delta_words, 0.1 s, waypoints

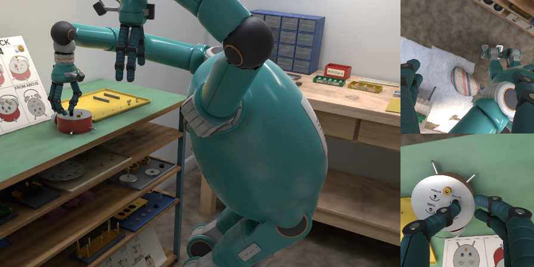R -393 475 1405, -1 100 0, -55 0 -83, 18, tips 0 -18 145, 12 18 147, -12 18 147. L -129 231 991, 0 100 0, 11 0 99, 126, tips 0 75 145, 12 -74 147, -12 -74 147. Base. Camera 559, 2 36 93, 100 -6 0

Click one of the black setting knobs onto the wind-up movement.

R left 1 down 15 tipaway 0 open 1t500499501i500500500m500500500 L left 1 tipaway 0 B500500500
